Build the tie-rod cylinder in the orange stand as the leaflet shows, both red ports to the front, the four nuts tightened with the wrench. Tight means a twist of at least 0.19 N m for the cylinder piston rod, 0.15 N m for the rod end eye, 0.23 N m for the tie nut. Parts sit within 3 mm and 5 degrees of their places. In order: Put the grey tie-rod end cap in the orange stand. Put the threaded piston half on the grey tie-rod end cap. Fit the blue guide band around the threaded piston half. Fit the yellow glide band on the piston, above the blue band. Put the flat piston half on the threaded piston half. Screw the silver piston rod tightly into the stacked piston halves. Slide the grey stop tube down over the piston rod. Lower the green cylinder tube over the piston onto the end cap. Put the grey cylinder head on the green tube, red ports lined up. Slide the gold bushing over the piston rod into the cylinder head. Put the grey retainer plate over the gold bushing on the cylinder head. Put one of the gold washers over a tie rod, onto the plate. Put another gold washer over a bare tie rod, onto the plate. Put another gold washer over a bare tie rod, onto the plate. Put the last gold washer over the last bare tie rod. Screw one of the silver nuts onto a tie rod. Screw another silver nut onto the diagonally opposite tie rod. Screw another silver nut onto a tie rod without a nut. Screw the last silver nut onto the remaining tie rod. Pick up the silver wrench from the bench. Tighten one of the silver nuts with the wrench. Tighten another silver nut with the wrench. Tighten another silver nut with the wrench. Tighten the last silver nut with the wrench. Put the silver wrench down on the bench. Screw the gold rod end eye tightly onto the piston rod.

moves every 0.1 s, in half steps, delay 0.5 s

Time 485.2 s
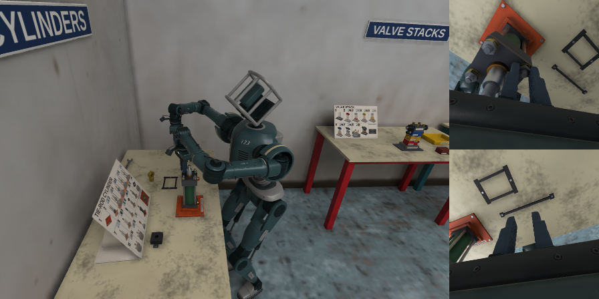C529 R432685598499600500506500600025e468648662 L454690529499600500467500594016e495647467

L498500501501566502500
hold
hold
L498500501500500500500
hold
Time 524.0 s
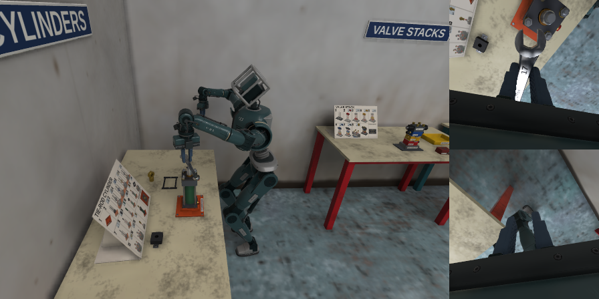C529 R463693727499600501539500592025e518657774 L462661503500600500591500541019e529638517

L499538503e505508496
L500518500e504500498
hold
hold
hold
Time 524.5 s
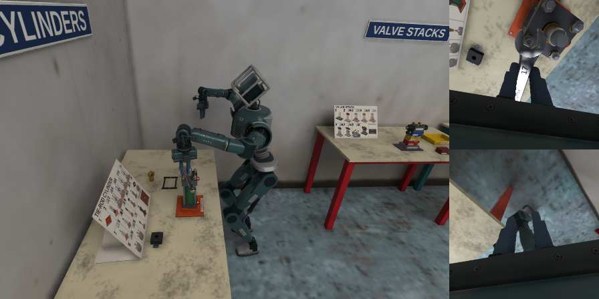C529 R463693727499600501539500592025e518657774 L459681508500600500592500538019e531646514

L510504487
L519510477
L523514473
L521514474
L516516480
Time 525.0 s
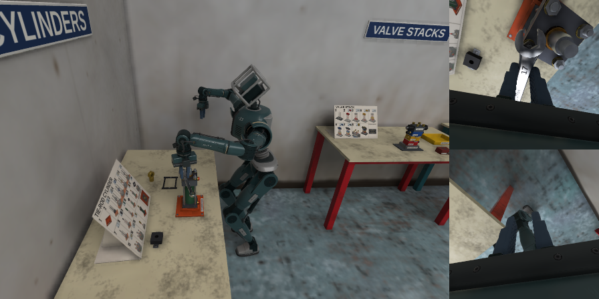C529 R463693727499600501539500592025e518657774 L458685508500600500592500538019e532646514

L510518487
L501514497
L494506507
L490500513
L490500513
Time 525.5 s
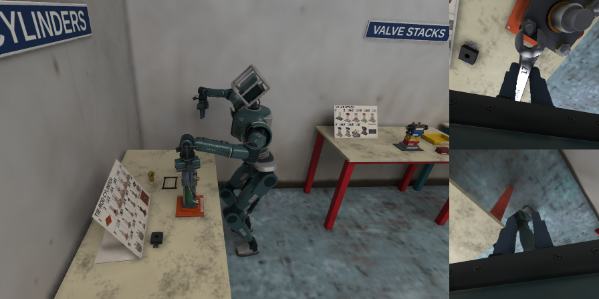C529 R463693727499600501539500592025e518657774 L464689501500600500592500539019e537649512

L491500515
L491498515
L493498509500500500500
hold
hold
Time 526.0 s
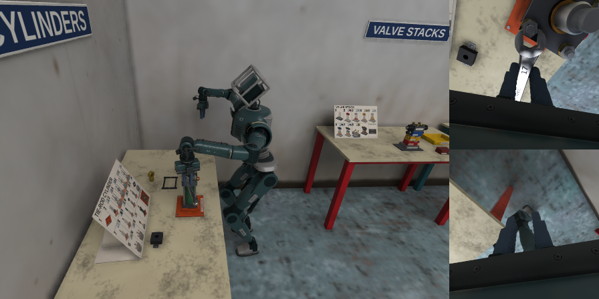C529 R463693727499600501539500592025e518657774 L462691503500600500592500538019e536649512

L495498498500516500500
L490498496500530500500
L485498495500536500500
L483500496500538500500e483492507
L484500498500540500500e483490507
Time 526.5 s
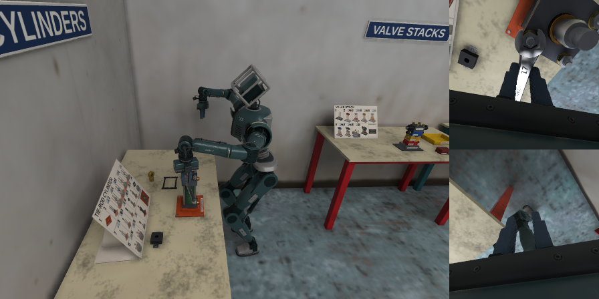C529 R463693727499600501539500592025e518657774 L461691505500600500592500539019e535649512

L484500498500540500500
L483500501500540500500
L483500501501540502500
L484500503501540502500
L484500503501540502500
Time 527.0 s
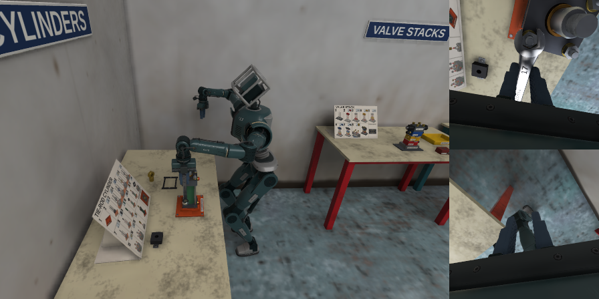C529 R463693727499600501539500592025e518657774 L458691504500600500600500509019e531648514

L483500505501540502500
L486500504500538500500
L491500504500526500500
hold
hold
